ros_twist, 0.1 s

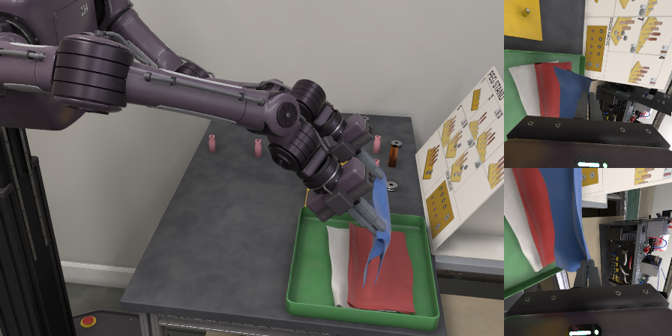R 730 -197 1003, 71 0 -71, 71 0 71, 2. L 731 -24 1003, 71 0 -71, 71 0 71, 2. Base. Camera 654 -1038 1604, -14 85 -51, 99 16 -1

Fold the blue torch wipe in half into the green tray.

right_twist: {linear: {x: 0.000, y: 0.000, z: 0.000}, angular: {x: 0.00, y: 0.00, z: 0.00}}
right_gripper: {position: 0.000}
left_twist: {linear: {x: 0.000, y: 0.000, z: 0.000}, angular: {x: 0.00, y: 0.00, z: 0.00}}
left_gripper: {position: 0.000}
cmd_vel: {linear: {x: 0.000, y: 0.000}, angular: {z: 0.00}}
